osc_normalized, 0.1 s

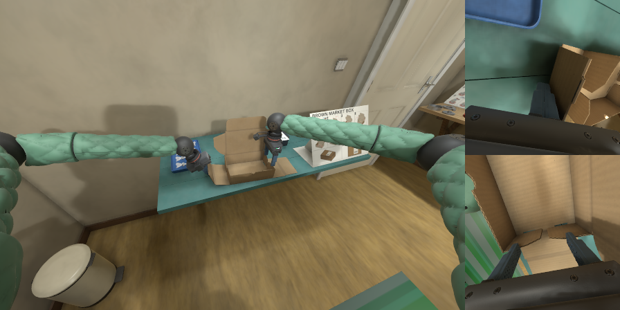R 786 -137 82, -1 0 -100, 96 29 -1, 80. L 698 173 34, 13 -44 -89, 26 -85 46, 0. Base. Head 4 39. Camera 146 14 616, 77 6 -63, 8 -100 0

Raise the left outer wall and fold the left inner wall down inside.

[0.000, 0.000, 0.000, 0.000, 0.000, 0.000, -0.49, 0.008, -0.026, 0.050, -0.059, -0.015, 0.007, 0.91, 0.000, 0.000, 0.000, 0.000, 0.000]
